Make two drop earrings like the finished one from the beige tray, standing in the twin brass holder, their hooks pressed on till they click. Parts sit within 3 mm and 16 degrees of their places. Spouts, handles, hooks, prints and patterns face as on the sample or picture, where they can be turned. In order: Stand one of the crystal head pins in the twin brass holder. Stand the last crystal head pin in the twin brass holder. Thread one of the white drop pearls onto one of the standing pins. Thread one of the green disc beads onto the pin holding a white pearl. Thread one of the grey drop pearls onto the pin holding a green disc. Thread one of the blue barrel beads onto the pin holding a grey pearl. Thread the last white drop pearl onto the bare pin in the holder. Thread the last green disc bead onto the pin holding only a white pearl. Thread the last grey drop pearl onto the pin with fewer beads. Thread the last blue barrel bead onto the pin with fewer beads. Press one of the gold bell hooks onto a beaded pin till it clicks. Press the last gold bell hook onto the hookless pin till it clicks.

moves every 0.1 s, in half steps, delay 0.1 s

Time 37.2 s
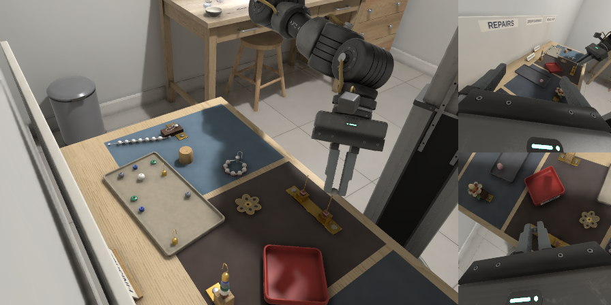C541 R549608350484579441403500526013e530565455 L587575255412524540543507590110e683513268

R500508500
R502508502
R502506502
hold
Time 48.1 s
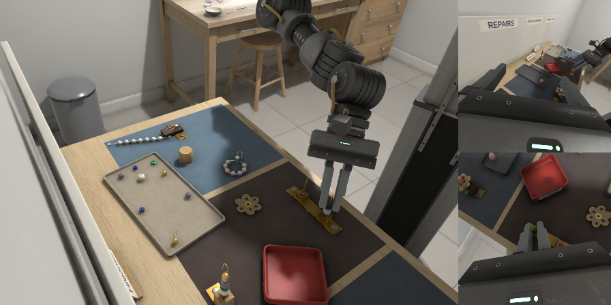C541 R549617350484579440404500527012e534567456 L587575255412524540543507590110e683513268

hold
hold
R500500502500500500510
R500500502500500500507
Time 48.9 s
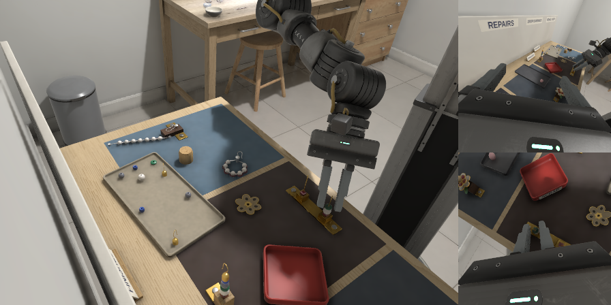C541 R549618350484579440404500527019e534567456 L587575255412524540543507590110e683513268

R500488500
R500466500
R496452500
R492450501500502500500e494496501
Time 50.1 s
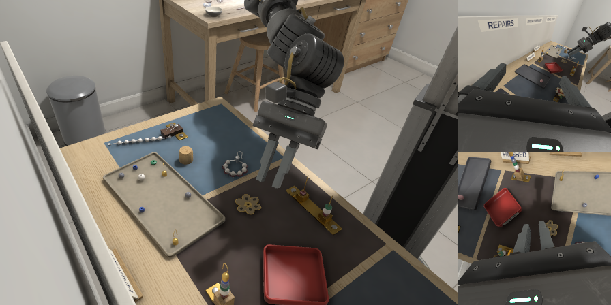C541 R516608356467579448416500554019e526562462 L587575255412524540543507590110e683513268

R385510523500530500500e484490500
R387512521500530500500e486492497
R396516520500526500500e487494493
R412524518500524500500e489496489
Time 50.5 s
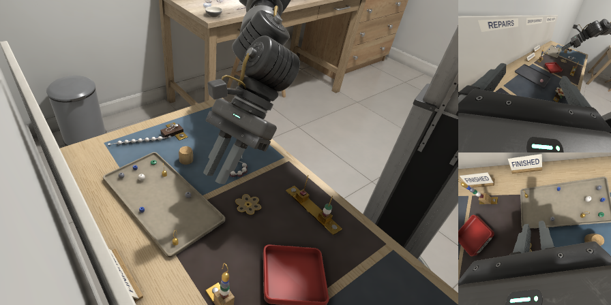C541 R495610360458579455427500568019e524560462 L587575255412524540543507590110e683513268

R436530514500518500500e493498489
R469532507500510502500e499500492
R492528503
hold
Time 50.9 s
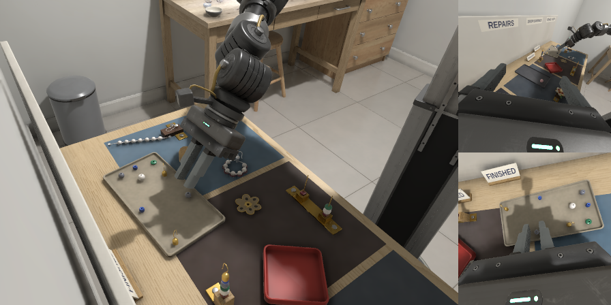C541 R484617362453579460434500575019e523560460 L587575255412524540543507590110e683513268

R500502500500500500500
hold
hold
R502518498
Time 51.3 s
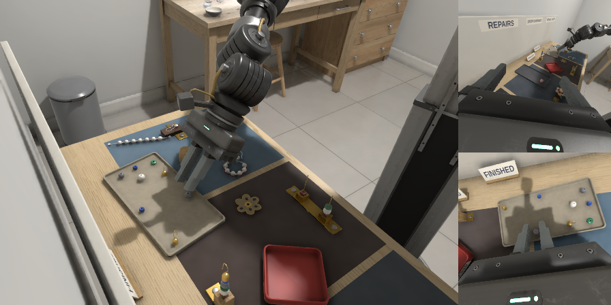C541 R484618362453579460434500576019e523560459 L587575255412524540543507590110e683513268

R502534496
R502536498
R500524500
R500514500
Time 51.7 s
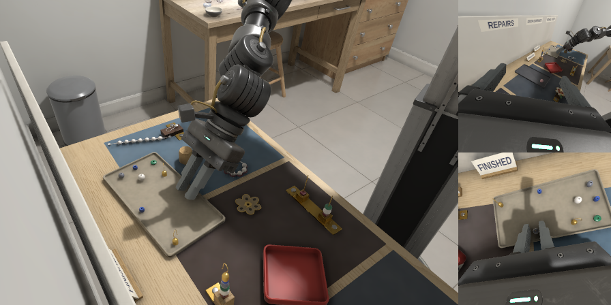C541 R484624362453579460434500576019e523561458 L587575255412524540543507590110e683513268

R500504500
hold
hold
R500500500500500500481
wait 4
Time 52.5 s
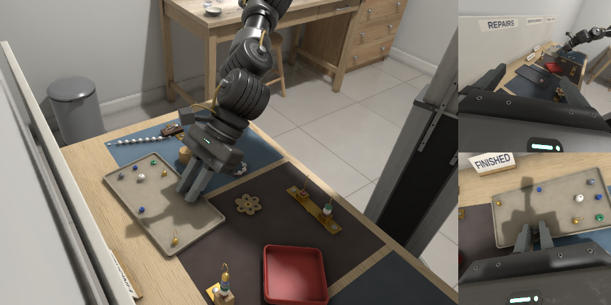C541 R484625362453579460434500575019e523561458 L587575255412524540543507590110e683513268

hold
hold
hold
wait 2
R502476500500498500500
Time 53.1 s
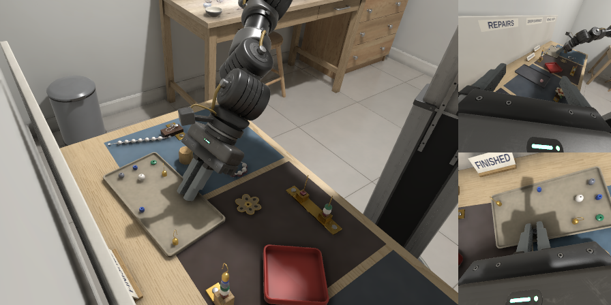C541 R484625362453579460434500575011e523561458 L587575255412524540543507590110e683513268

R508450499500494500500
R531432491500486500500
R560432484500478500500e501498512
R587446476500474500500e512506505
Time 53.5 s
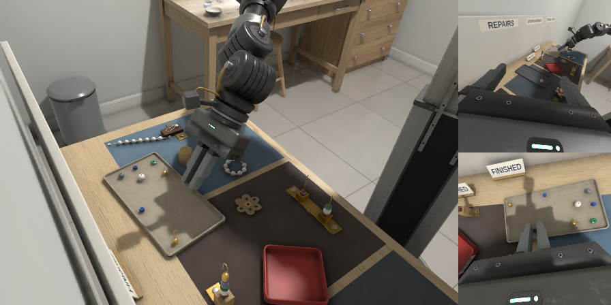C541 R488614360456579456429500571011e522559460 L587575255412524540543507590110e683513268

R603466474500474500500e516510500
R615478473500472500500e516512498
R615482479500472500500e518512498
R616482487500472498500
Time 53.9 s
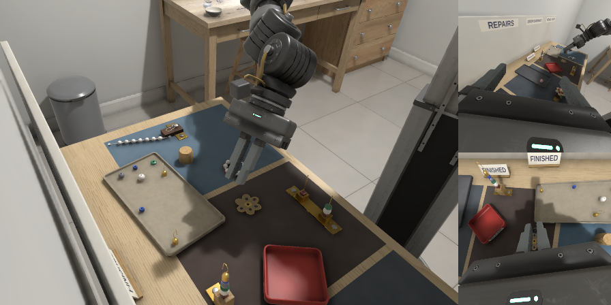C541 R510607355465579449417500556011e525561461 L587575255412524540543507590110e683514268

R617484497500474498500
R618484505500474500500
R618486509500474500500
R607492512500474500500e527512509
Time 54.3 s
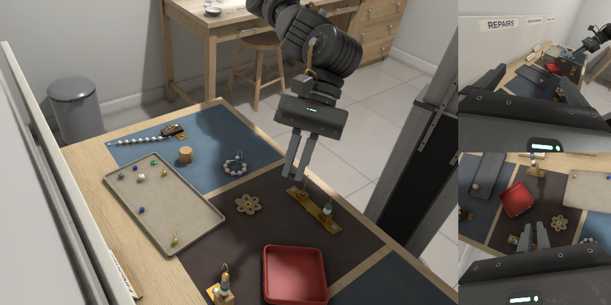C541 R537603356477579443407500537011e529563462 L587575255412524540543507590110e683513268

R593500511498478500500
R561510510498486500500
R530518505500494500500
R508516501
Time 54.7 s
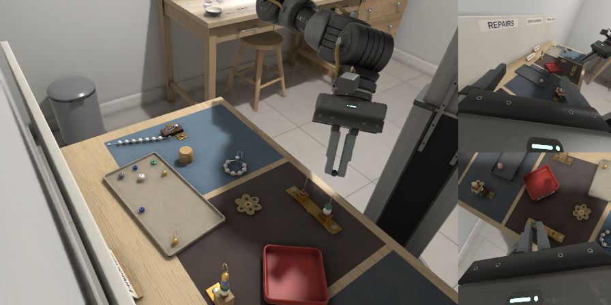C541 R551605358484579440404500527011e535566463 L587575255412524540543507590110e683513268

hold
hold
hold
R495500487
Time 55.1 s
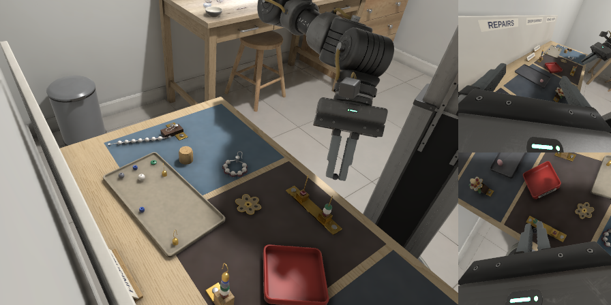C541 R551606357484579441404500527011e535566463 L587575255412524540543507590110e683513268

R492502473
R491504465
R493506467
R496506480
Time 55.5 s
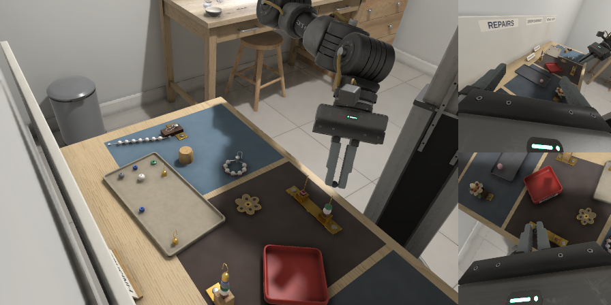C541 R549607351483579441404500527011e534567458 L587575255412524540543507590110e683513268

R499506492
R498506498
R500508500
R500508500
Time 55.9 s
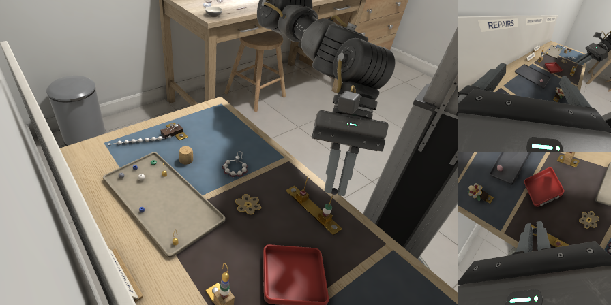C541 R549608350484579441404500527011e535567457 L587575255412524540543507590110e683513268

R500508500
R500508500
R500508502
R500506502
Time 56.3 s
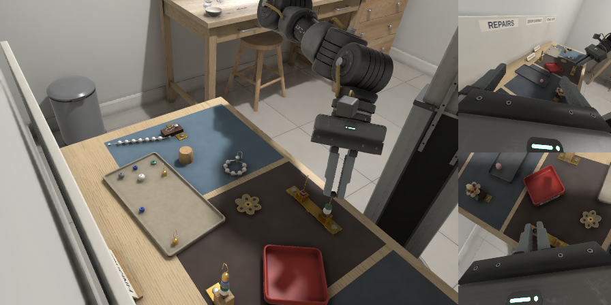C541 R549610350484579441404500527011e535567457 L587575255412524540543507590110e683513268

hold
hold
hold
R500514500
R500526500
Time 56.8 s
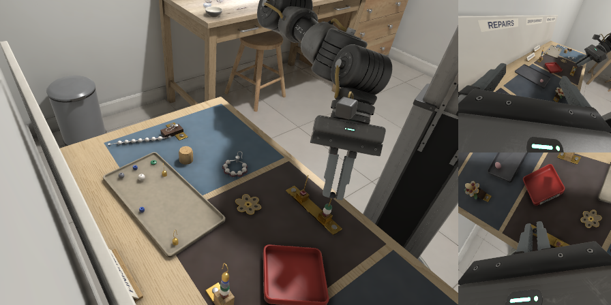C541 R549610350484579441404500527011e535567457 L587575255412524540543507590110e683513268

R502528500
R502520500
R500510500
R500504500
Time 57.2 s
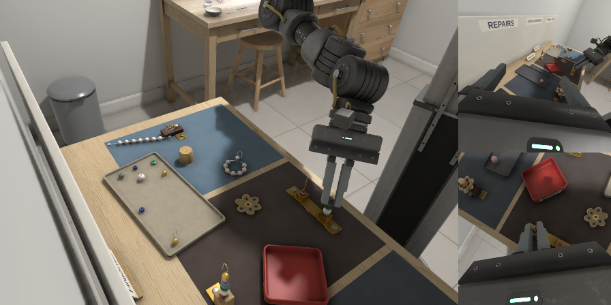C541 R549615350484579441404500527011e536568457 L587575255412524540543507590110e683513268

hold
hold
R500500502500498500510
R500500502500498500506
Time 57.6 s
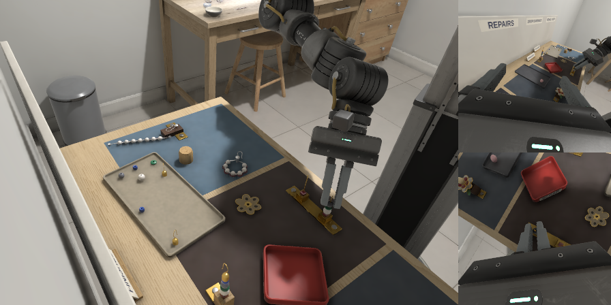C541 R549616350484579441404500526011e536568457 L587575255412524540543507590110e683513268

R498500500500500500500
hold
hold
hold
R500496500
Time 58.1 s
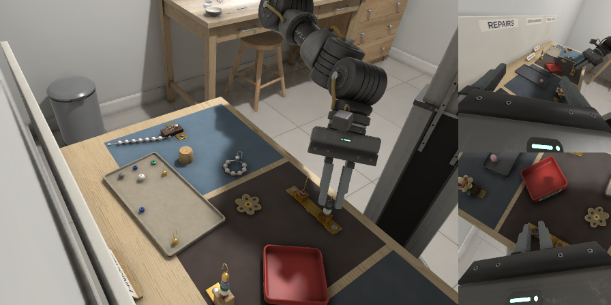C541 R549616350484579441404500526017e535568457 L587575255412524540543507590110e683513268

R500476500
R498456502
R488454501500504500500
R472464501500508500500
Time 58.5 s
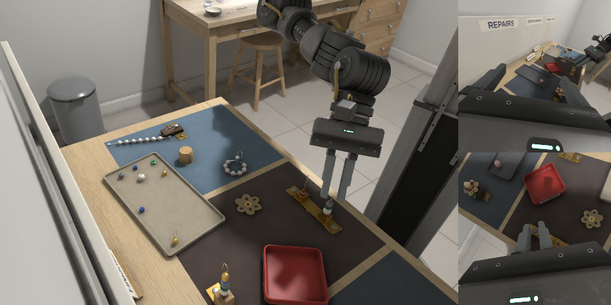C541 R548609350483579441404500527017e534567457 L587575255412524540543507590110e683513268

R440480500500512500500e489494507
R409492501500518500500e487492509
R387502503500524500500e484490504
R381504503500524500500e480490500
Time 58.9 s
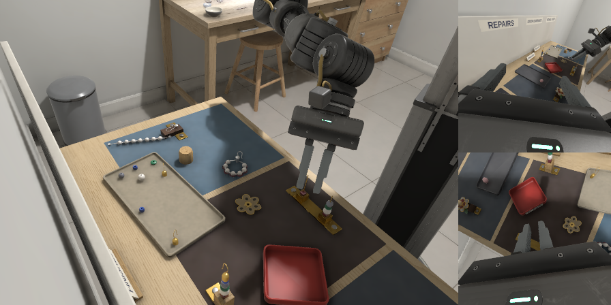C541 R532606350476579443408500539017e531565458 L587575255412524540543507590110e683513268

R379506505500524500500e480490494
R381508505500526500500
R381508505500526500500
R381508505500524500500
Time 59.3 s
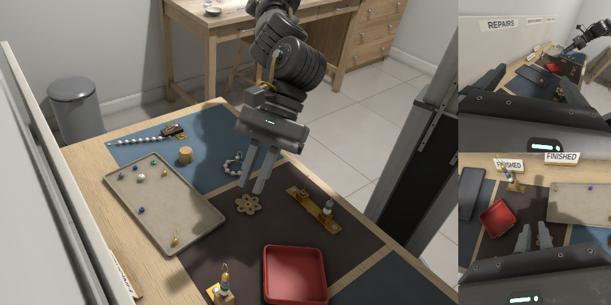C541 R507608351467579448416500555017e526563456 L587575255412524540543507590110e683513268

R381508505500524500500e478492476
R383508505502526500500e481494472
R383508503500526500500e479492468
R387510503500524502500
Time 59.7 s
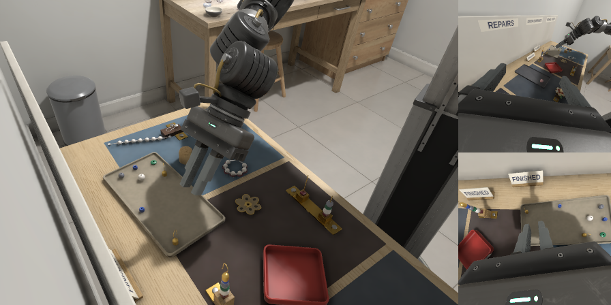C541 R485610352459579455426500567017e523562452 L587575255412524540543507590110e683513268

R397518504500522502500
R413526506500520500500
R445532505500512500500
R478532502502506502500
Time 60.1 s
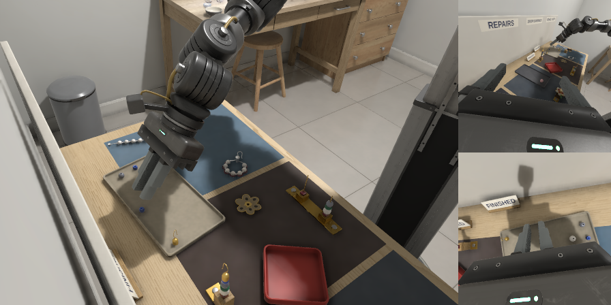C541 R465614352453579461437501577017e518559446 L587575255412524540543507590110e683513268

R496522500
R502508500
hold
hold
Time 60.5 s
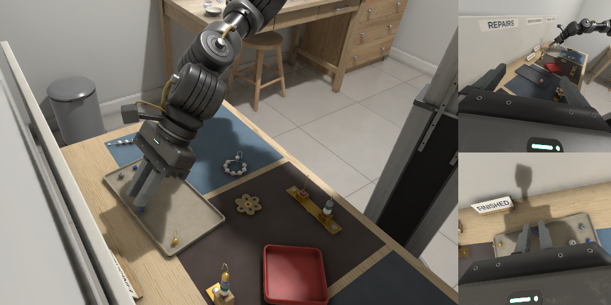C541 R464618352452579462438499578017e518559444 L587575255412524540543507590110e683513268

R502518500
R502534500
R502536500
R500526500
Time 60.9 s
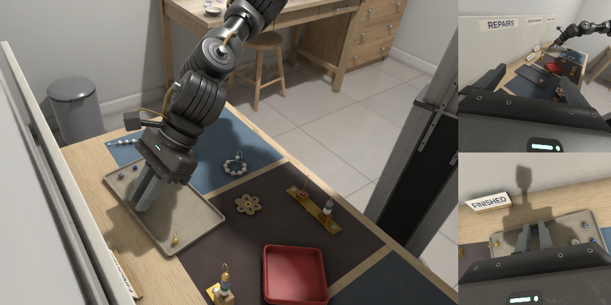C541 R464622352452579462438499578017e518559443 L587575255412524540543507590110e683513268

R500514500
R500504500
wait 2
R500500500500500500483
hold
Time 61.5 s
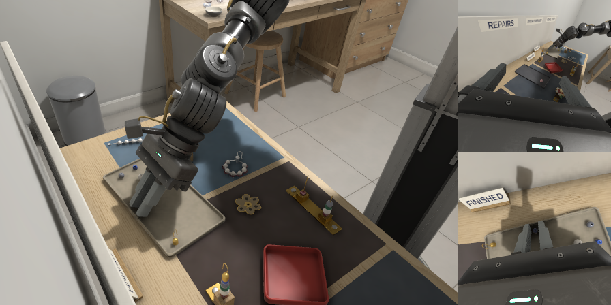C541 R464625352452579462438499578017e518560442 L587575255412524540543507590110e683513268

hold
hold
hold
hold
R502476500498498500500e503502508
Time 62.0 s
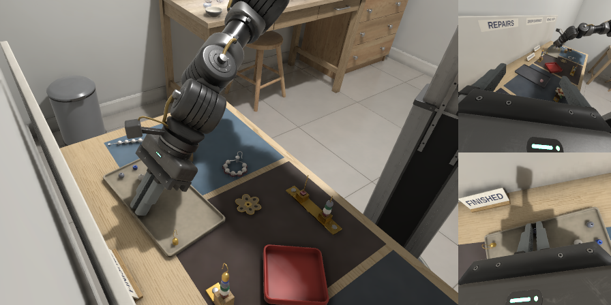C541 R464625352452579462438499578009e518560442 L587575255412524540543507590110e683513268

R508450497498494502500
R531434489498488504500
R558434479496484504500
R585448472495480506500
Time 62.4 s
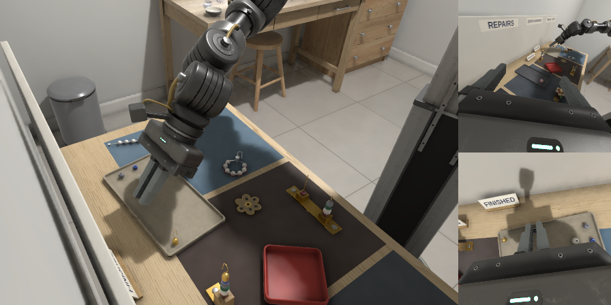C541 R470613350453577457432500573009e518559447 L587575255412524540543507590110e683514268

R600466465493478505500e519510516
R608480464493478505500e523514512
R610486466493478505500e521514510
R613486475494478503500
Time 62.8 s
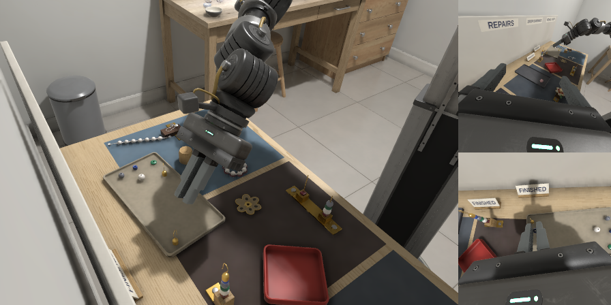C541 R492608343458573447421500562009e522562450 L587575255412524540543507590110e683514268

R616486487494478503500
R614488501498478500500
R615490513504478496500
R614490527509478495500
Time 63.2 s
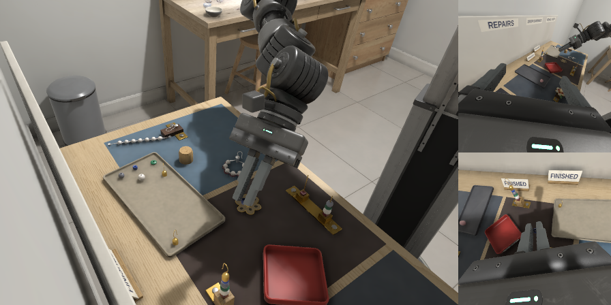C541 R516605343466573440413500549009e525563453 L587575255412524540543507590110e683513268

R611490537508478497500e521506528
R610492545508478497500e523506532
R604492546506480497500e521504532
R598496545506480497500e523504528
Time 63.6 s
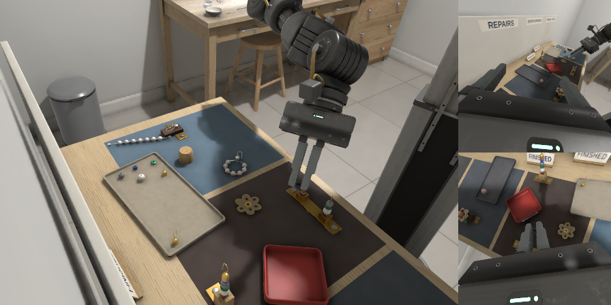C541 R535603350476576440407500537009e529564458 L587575255412524540543507590110e683514268

R585504540506482497500
R556514527504488498500
R529522513
R510516505
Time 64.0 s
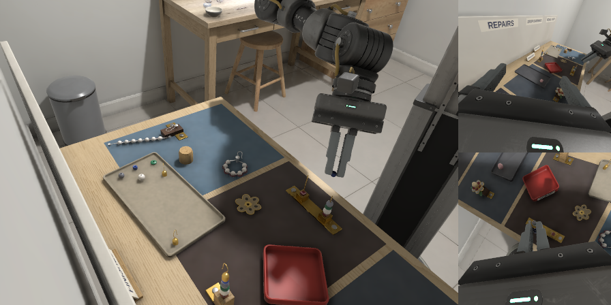C541 R551605358484579440404500526009e534566463 L587575255412524540543507590110e683513268

R502506500
R498500500
hold
hold
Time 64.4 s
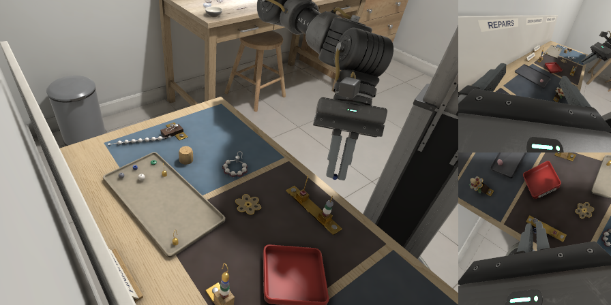C541 R551606358484579440404500527009e535566463 L587575255412524540543507590110e683513268

R495500485
R493502471
R491506463
R493508467
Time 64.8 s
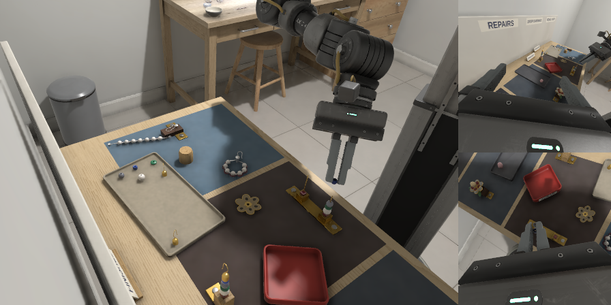C541 R550607353484579440404500527009e534566459 L587575255412524540543507590110e683513268

R496506478
R499504490
R498506500
R500508502
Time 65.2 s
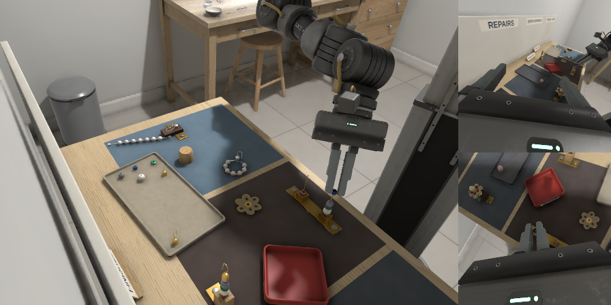C541 R549608350484579440404500527009e534567457 L587575255412524540543507590110e683513268

R500510502
R500508500
R500508500
R500508500
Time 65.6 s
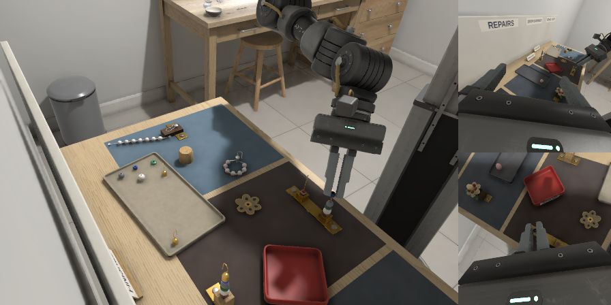C541 R549609350484579440404500527009e534567457 L587575255412524540543507590110e683513268

hold
hold
hold
R500512500
R500520500
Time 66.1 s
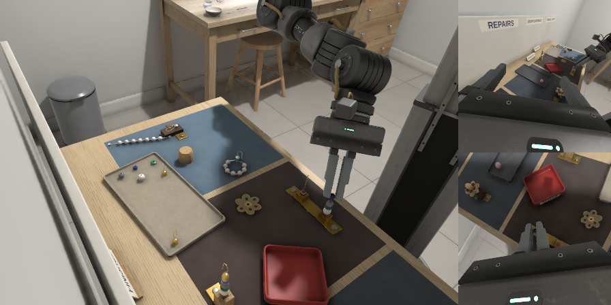C541 R549610350484579440404500527009e534567457 L587575255412524540543507590110e683513268

R500516500
hold
hold
R500500502502500500512
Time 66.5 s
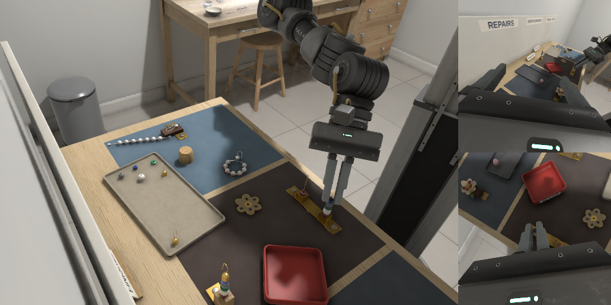C541 R549613350484579440404500527009e535567457 L587575255412524540543507590110e683513268

hold
hold
hold
hold
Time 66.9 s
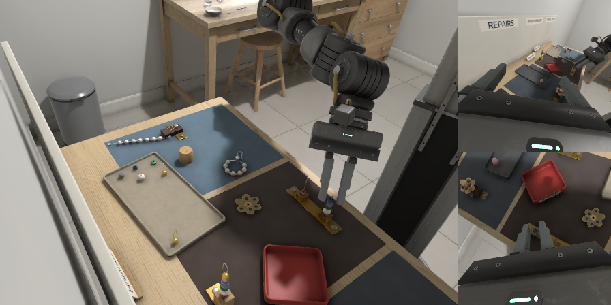C541 R549613350484579441404500527021e535567457 L587575255412524540543507590110e683513268

hold
R500496500
R500482500
R498466500
R484464504500504500500
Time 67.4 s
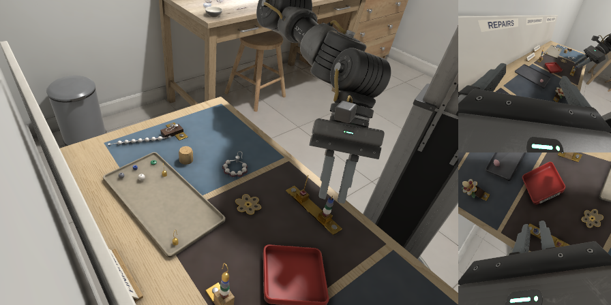C541 R549611350484579441404500527021e534567457 L587575255412524540543507590110e683513268

R463474509500510500500
R432486518500518500500
R409496524500522500500e483486527
R395502528500524500500
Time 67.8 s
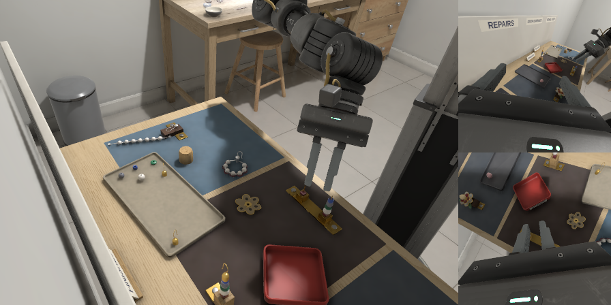C541 R536606353477579443407500537021e530564460 L587575255412524540543507590110e683513268

R393506528500526500500
R391508528500528500500
R393506528500528500500
R393506528500526500500e483486512
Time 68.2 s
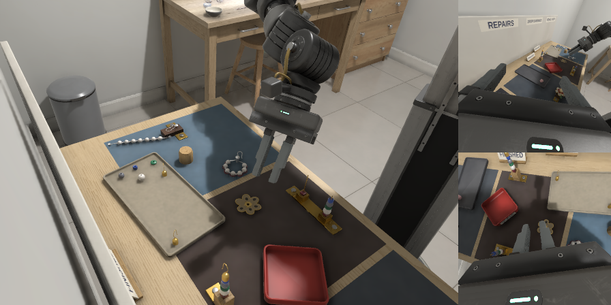C541 R514607359467579448416500554021e526561464 L587575255412524540543507590110e683513268

R393506528500526500500e485488509
R395508528500526500500e485490505
R393506530500526502500e482488500
R395506528500526500500e482490496
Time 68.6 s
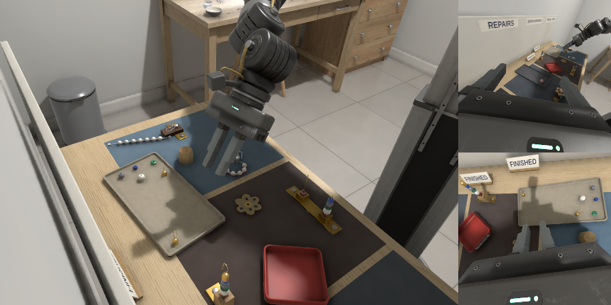C541 R492609364458579455427500568021e523558465 L587575255412524540543507590110e683513268

R393506528500526500500e483492490
R393508528500526500500e483492486
R397512528502526502500e483492484
R411518526502524502500
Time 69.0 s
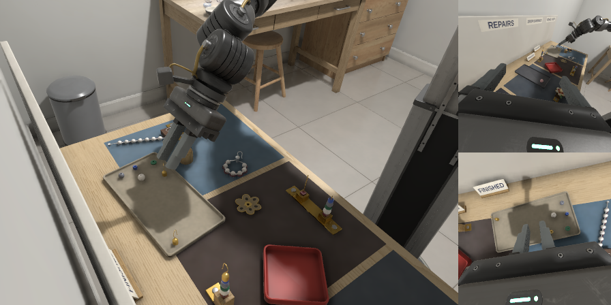C541 R473610369452579462439500579021e520557464 L587575255412524540543507590110e683513268

R428524521500520500500
R459530512500512500500
R484530504
R500520502
